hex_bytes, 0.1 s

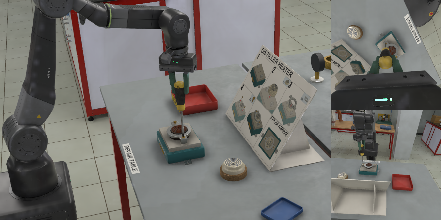R -7 756 1605, 1 100 1, -95 1 31, 31. Base. Camera 1007, -3 46 89, 100 7 0

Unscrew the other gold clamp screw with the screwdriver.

80D80B7FF7EF800525FFF800800800
